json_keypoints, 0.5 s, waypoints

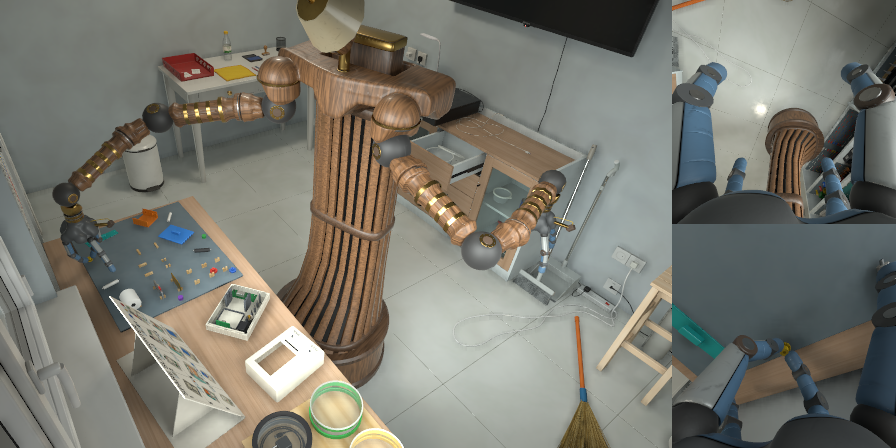R 746 -618 43, 0 0 -100, 100 5 0, 9, tips 0 -14 179, 141 0 161, 0 15 179, -138 0 164. L -153 713 211, 0 0 -100, 66 75 0, 195, tips 0 110 179, 110 0 179, 0 -110 179, -110 0 179. Base. Camera 1322 837 1279, -66 -42 -62, -58 82 6
{"right": {"points": [746.7, -618.0, 163.2, 731.7, -618.4, 43.3, 761.1, -617.0, 43.2], "thumb": [0.0, -13.9, 178.9], "index": [140.9, 0.1, 161.4], "middle": [0.4, 15.1, 179.2], "ring": [-138.2, 0.0, 164.3]}, "left": {"points": [-152.7, 713.9, 331.0, -81.5, 794.3, 210.7, -223.7, 632.5, 211.3], "thumb": [0.0, 109.7, 178.9], "index": [109.8, 0.0, 178.8], "middle": [0.0, -109.8, 178.8], "ring": [-109.8, 0.0, 178.8]}, "base": [0.0, 0.0, 0.000]}

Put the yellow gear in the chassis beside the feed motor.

{"right": {"points": [746.8, -618.9, 172.0, 736.5, -619.0, 52.1, 756.4, -618.0, 52.0], "thumb": [0.0, -12.3, 178.6], "index": [139.1, 0.1, 163.3], "middle": [0.2, 12.4, 177.8], "ring": [-143.1, 0.0, 160.0]}, "left": {"points": [-152.5, 713.9, 331.0, -81.4, 794.3, 210.7, -223.6, 632.5, 211.4]}, "base": [0.1, -0.1, 0.000]}
